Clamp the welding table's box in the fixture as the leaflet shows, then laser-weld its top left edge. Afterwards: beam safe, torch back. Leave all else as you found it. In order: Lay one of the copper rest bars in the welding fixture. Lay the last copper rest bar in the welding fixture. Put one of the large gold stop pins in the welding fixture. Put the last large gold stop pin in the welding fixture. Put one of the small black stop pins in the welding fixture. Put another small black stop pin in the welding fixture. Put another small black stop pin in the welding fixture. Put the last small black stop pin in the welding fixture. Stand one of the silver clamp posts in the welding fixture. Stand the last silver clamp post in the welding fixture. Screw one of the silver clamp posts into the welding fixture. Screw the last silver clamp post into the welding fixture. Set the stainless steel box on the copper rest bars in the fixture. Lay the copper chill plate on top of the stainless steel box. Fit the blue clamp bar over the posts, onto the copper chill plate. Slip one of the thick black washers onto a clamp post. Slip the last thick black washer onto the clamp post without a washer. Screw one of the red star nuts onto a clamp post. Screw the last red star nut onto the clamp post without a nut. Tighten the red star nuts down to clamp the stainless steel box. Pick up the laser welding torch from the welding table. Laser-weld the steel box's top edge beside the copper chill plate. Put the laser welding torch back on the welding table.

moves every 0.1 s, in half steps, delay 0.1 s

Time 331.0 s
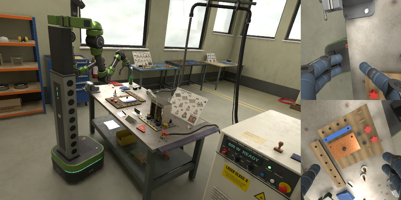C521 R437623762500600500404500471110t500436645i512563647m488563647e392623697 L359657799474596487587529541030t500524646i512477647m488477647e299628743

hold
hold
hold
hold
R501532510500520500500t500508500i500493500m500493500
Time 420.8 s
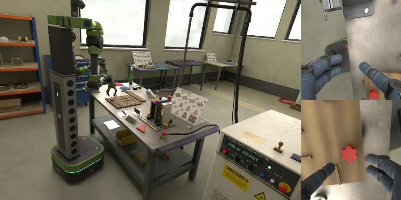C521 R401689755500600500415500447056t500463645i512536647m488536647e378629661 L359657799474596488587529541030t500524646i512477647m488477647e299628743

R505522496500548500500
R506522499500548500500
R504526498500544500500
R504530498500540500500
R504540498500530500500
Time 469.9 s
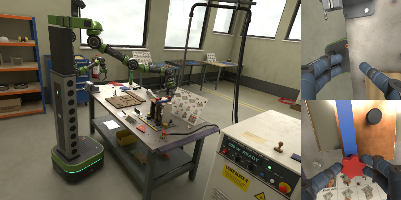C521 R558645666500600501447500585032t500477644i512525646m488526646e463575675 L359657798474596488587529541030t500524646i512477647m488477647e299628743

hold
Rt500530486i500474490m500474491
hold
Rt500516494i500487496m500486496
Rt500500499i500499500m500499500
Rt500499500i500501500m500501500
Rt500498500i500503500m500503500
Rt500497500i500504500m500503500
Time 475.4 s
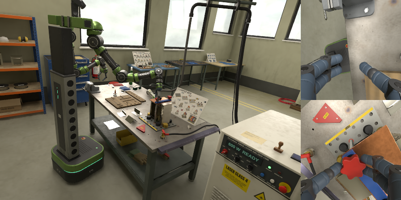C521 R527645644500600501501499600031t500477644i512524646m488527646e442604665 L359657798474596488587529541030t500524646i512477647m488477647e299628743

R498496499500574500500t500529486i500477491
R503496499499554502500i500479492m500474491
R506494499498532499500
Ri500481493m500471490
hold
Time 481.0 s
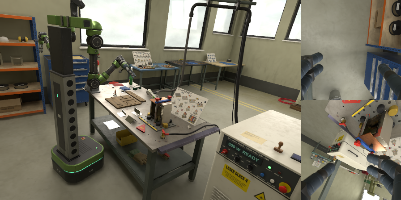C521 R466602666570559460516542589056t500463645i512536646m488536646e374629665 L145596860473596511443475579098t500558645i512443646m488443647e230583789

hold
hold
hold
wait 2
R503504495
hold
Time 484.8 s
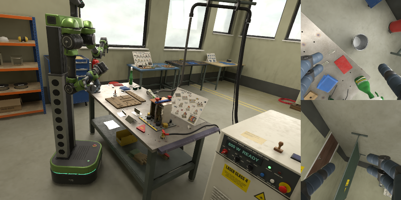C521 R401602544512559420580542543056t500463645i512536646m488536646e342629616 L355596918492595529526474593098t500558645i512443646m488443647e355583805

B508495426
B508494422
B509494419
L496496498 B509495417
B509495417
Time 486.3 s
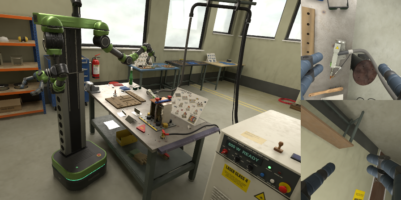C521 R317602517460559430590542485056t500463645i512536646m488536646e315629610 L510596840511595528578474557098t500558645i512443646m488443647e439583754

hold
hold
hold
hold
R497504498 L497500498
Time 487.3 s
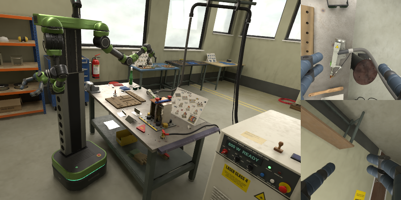C521 R317606517460559430590542485056t500463645i512536646m488536646e316633610 L510599840511595528578474557098t500558645i512443646m488443647e439587754

R497556498e499552502 L497552498e500552500
R496564500e496554507 L498562499e498556499
R497566501e495554508 L497564501e498558499
R497560501e497554505 L497558501e498556499
R498554499e500554500 L496552500e500554500
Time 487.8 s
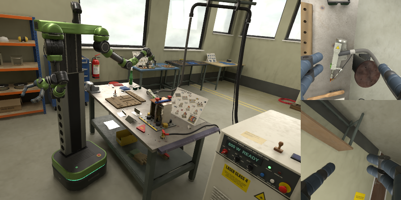C521 R317618517460559430590542485056t500463645i512536646m488536646e315644611 L510612840511595528578474557098t500558645i512443646m488443647e438598754

R498552499e501554498 L497550498e500552500
R497554498e500554500 L497550498e500552500
R497556498e499554502 L498552499e500552500
R496554500e500554500 L497550501e502552501
R497554501e500554500 L497552501e500554500
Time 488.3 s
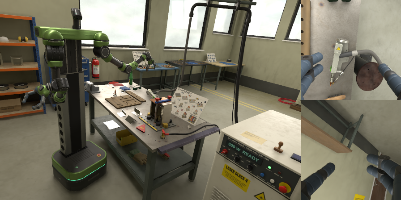C521 R317630517460559430590542485056t500463645i512536646m488536646e315655611 L510623840511595528578474557098t500558645i512443646m488443647e438610754

R497552501e501554498 L496550500e500552500
R498556499e500554500 L497552498e500554500
R498554499e500554500 L497552498e500554500
R498554499e501554498 L498550499e502552501
R498554499e500554500 L498552499e500552500
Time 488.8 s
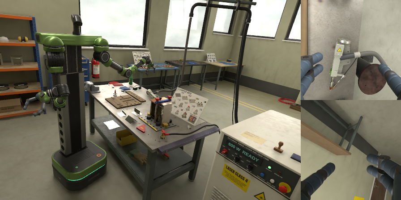C521 R317641517460559430590542485056t500463645i512536646m488536646e315666611 L510634840511595528578474557098t500558645i512443646m488443647e438621754

R498554499e500554500 L498550499e502552501
R496552500e500554500 L498550499e500552500
R496554500e500554500 L497552501e500552500
R496552500e501554498 L497550501e500552500
R498554499e500554500 L496552500e500554500
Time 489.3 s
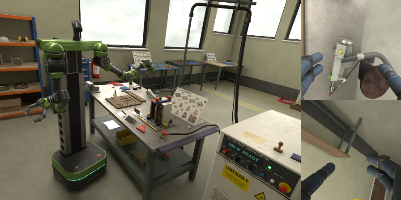C521 R317652517460559430590542485056t500463645i512536646m488536646e315678611 L510645840511595528578474557098t500558645i512443646m488443647e438632754

R498554499e500554500 L497550498e500554500
R498554499e500554500 L497552498e500554500
R498554499e500554500 L498552499e500552500
R497552501e500554500 L497550501e502552501
R497552501e500554500 L497550501e502552501
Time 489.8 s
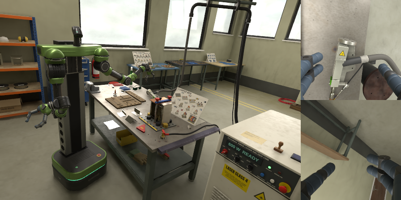C521 R317663517460559430590542485056t500463645i512536646m488536646e315689611 L510657840511595528578474557098t500558645i512443646m488443647e438644754

R497554501e500554500 L497552501e500554500
R498556499e500554500 L498552499e500554500
R498554499e500554500 L498552499e500554500
R498554499e500554500 L498550499e500552500
R498550499e501554498 L498546499e502550501
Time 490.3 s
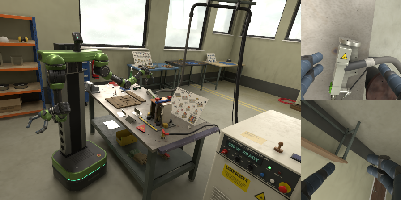C521 R317675517460559430590542485056t500463645i512536646m488536646e315700611 L510668840511595528578474557098t500558645i512443646m488443647e438655754

R497544498e504554493 L498540499e502548501
R497534498e505548492 L498532499e502540504
R496524500e503534495 L498522499e502530501
R497514501
L496504500
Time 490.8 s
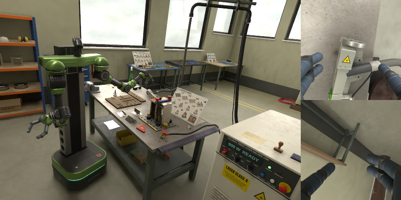C521 R317682517460559430590542485056t500463645i512536646m488536646e316709610 L510676840511595528578474557098t500558645i512443646m488443647e439663755

hold
hold
hold
L516514479500502500500
L535530460500506500500
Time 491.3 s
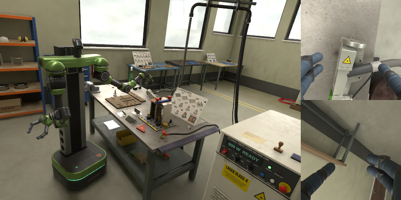C521 R317683517460559430590542485056t500463645i512536646m488536646e316709610 L510676840511595528578474557098t500558645i512443646m488443647e439663754

L549544441500508500500
L547544440500508500500
L533532455
hold
hold
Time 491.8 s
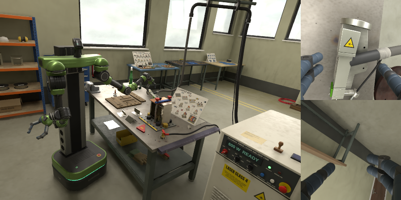C521 R317683517460559430590542485056t500463645i512536646m488536646e316709610 L519684830512595528580474554098t500558645i512443646m488443647e441668748

L498500499
hold
hold
hold
L484504525
L471510550500498500500
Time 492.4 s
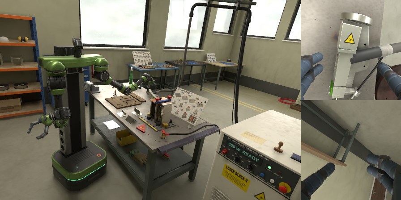C521 R317683517460559430590542485056t500463645i512536646m488536646e316709610 L519685830512595528580474553098t500558645i512443646m488443647e441668748

L459516571
L461520572501496498500
L470534562
L484552547
L497568534
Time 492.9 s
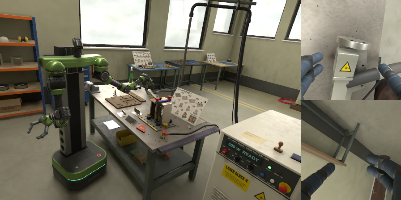C521 R317683517460559430590542485056t500463645i512536646m488536646e316709610 L512691844512595528579474555098t500558645i512443646m488443647e438664754

L504574527
L505570522500500500500
L505560518
L502540511
hold
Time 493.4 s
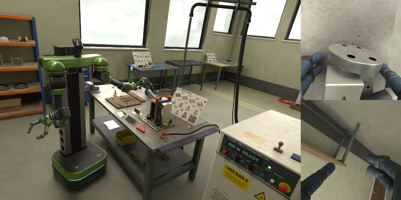C521 R317683517460559430590542485056t500463645i512536646m488536646e316709610 L514704848512595528579474555098t500558645i512443646m488442646e438660757

Lm500501500
hold
hold
Lm500501501
Lt500495500i500506500m500508501
Lm500507501
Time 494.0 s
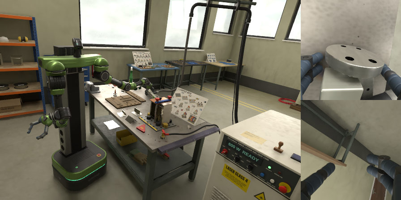C521 R317683517460559430590542485056t500463645i512536646m488536646e315709610 L514704849511596527579475555098t500558645i512443646m488442646e439659757

Lt500495500i500506500m500507501
Lt500495500i500506500m500508501
Lt500495500i500506500
Lt500495500i500506500m500508501
Lt500495500i500506500m500507501
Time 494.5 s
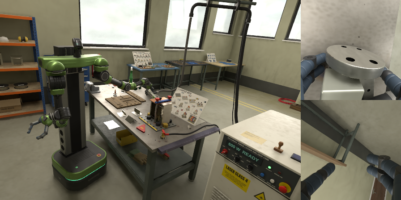C521 R317683517460559430590542485056t500463645i512536646m488536646e316709610 L514705849511596527579475555083t500550645i512453646m488447646e439659757

Lt500495500i500505500m500507501
Lt500495500i500505500m500507501
Lt500495500i500505500m500507501
Lt500499500i500505500m500506501
Lt500501500i500505500m500506500
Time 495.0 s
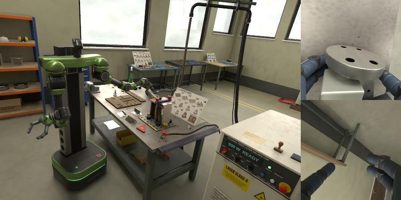C521 R317683517460559430590542485056t500463645i512536646m488536646e316709610 L514705849511595528579475555069t500544645i512460646m488455646e439660757

Lt500501500i500505500m500506500
Li500505500
Li500505500m500505501
Li500505500m500505501
Li500505500m500505500
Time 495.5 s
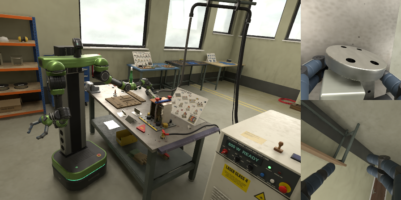C521 R317683517460559430590542485056t500463645i512536646m488536646e316709610 L514705849512595528579474555064t500545645i512467646m488462646e438660757

Li500505500m500505500
Li500505500m500505500
Li500505500m500504500
Li500505500m500504500
Li500505500m500504500
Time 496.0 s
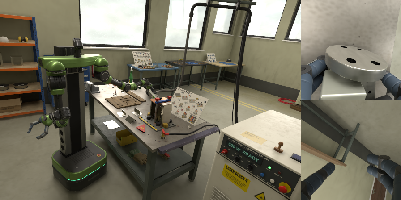C521 R317683517460559430590542485056t500463645i512536646m488536646e316709610 L514706849512595528579474555057t500545645i512474646m488468646e438660757

Li500499500m500504500
Lm500504500
Lm500504500
Lt500487499i500510498m500508499
Lt500473495i500520494m500517495
Lt500463490i500527490m500525491
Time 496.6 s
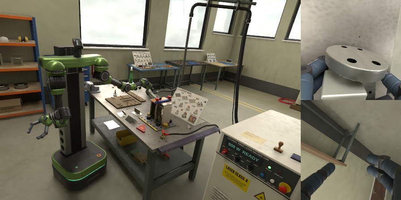C521 R317683517460559430590542485056t500463645i512536646m488536646e316709610 L514706849512595528579474555052t500544645i512477646m488473646e438661757

L500480496507500504500i500524491
L502448489520500510500t500463489i500523492m500523493
L507414481531500518500t500464490m500520495
L514384474538500519500i500522493
L517370466539500520500
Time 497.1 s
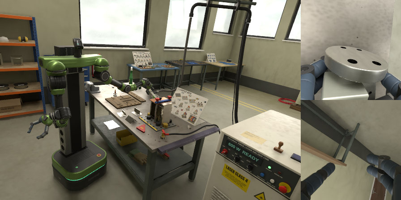C521 R317683517460559430590542485056t500463645i512536646m488536646e316709610 L514700848505592538581474552043t500540645i512481644m488478644e440665752

L522366462540500519500i500518494m500518494
L526372459540502519500t500473490i500518495m500519495
L533380459539504517500
L539384454538506519500t500472489m500515497
L544388450539508517500
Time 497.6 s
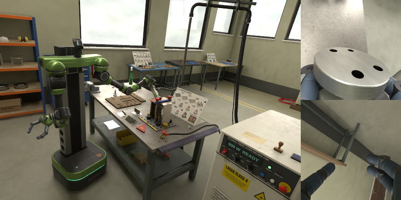C521 R317683517460559430590542485056t500463645i512536646m488536646e316709610 L519678841494579561586473544023t500531644i512492643m488489642e446666744

L547392445539510517500
L551398442540512516500i500514495
L555404440540516516500
L558410435541518514500
L558416430539520513500
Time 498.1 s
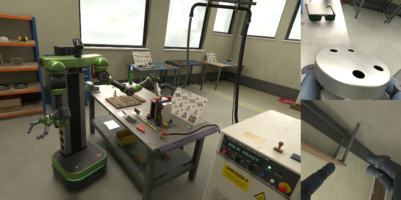C521 R317683517460559430590542485056t500463645i512536646m488536646e316709610 L530659831491560580592475530023t500531644i512492643m488488642e453665736

L559422426539524510500
L557428425539526510500
L557434422538530507500
L553442420538532507500
L548448417537534505500
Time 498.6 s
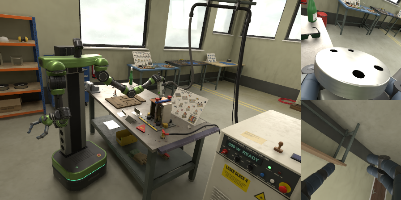C521 R317683517460559430589542485056t500463645i512536646m488536646e316709610 L542646817501536593597478507023t500531644i512492643m488488642e455669727

L541456417534534503500t500470488m500513497
L535462418532536501500
L527468420531538500500
L521474421529540499500
L516476427527538498500
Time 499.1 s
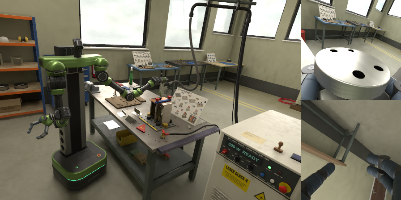C521 R317683517460559430589542485056t500463645i512536646m488536646e315709610 L552638800524514596596482479024t500531644i512492643m488488643e451677720

L510476433525538497500
L504470448518530497500
L500458467513520499500t500470487i500513496
L496442483
L494426494504506498500t500471489i500517493m500516494
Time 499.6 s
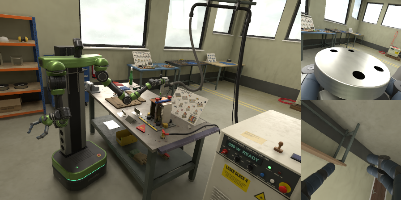C521 R317683517460559430589542485056t500463645i512536646m488536646e315709610 L555635788543501590589486457023t500530644i512493642m488487643e447682718

L492426497
hold
L492468497
hold
hold
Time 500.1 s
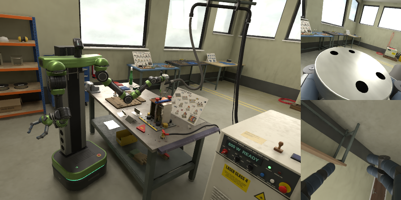C521 R317683517460559430589542485056t500463645i512536646m488536646e315709610 L555627788544499590589487456021t500530644i512494642m488490641e449680719

L494484498
L495484497497502498500
hold
L495486497
L494488498497502498500
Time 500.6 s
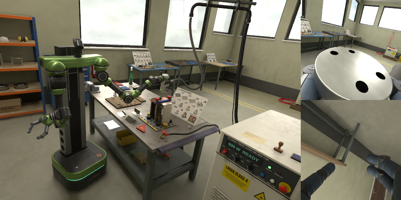C521 R317683517460559430589542485056t500463645i512536646m488536646e315709610 L555626788545500590589487456021t500530644i512494642m488490641e450679719

hold
hold
L495488497497502498500
hold
hold
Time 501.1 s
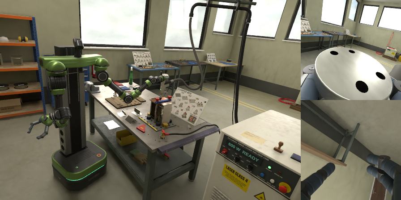C521 R317683517460559430589542485056t500463645i512536646m488536646e315709610 L555626789545500589589486456021t500530644i512494642m488490641e449679719

hold
L494486498
hold
hold
hold
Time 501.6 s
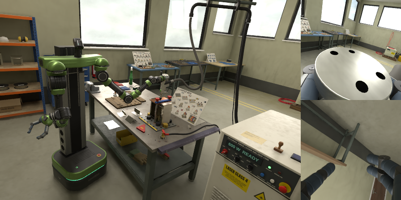C521 R317683517460559430589542485056t500463645i512536646m488536646e315709610 L555626788545500589588486455021t500530644i512494642m488490641e449679720

L489468465497512498500
L483448433497524498500
L480430404497534498500
L478426396497538498500
L480426397497540498500
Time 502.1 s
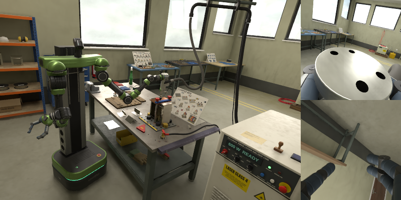C521 R317683517460559430589542485056t500463645i512536646m488536646e315709610 L553619776558500582581486443020t500530644i512495641m488490641e449681718

L481428400498540499500
L481428403498540499500
L481428400498538499500
L481428400497538498500
L482428398497538498500
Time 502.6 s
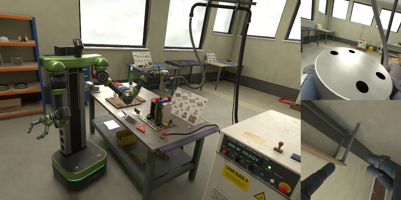C521 R317683517460559430589542485056t500463645i512536646m488536646e315709610 L551606755577500563563486423020t500530644i512495641m488490641e450680716

L481428400496540500500
L481428400497540501500
L481428400497540501500
L481428400498540499500
L482430401497540501500
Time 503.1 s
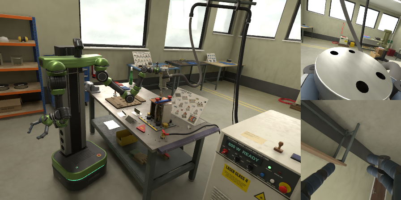C521 R317683517460559430589542485056t500463645i512536646m488536646e315709610 L548594733591500541540486410020t500530644i512495641m488490641e456674716

L483434407497538501500
L485448434497528501500
L490468463
hold
hold
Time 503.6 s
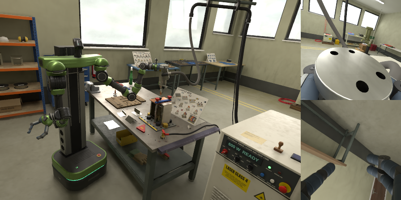C521 R317683517460559430589542485056t500463645i512536646m488536646e315709610 L547586720597500525525486404020t500530644i512495641m488490641e460669715

hold
hold
hold
L492488497
L490486496
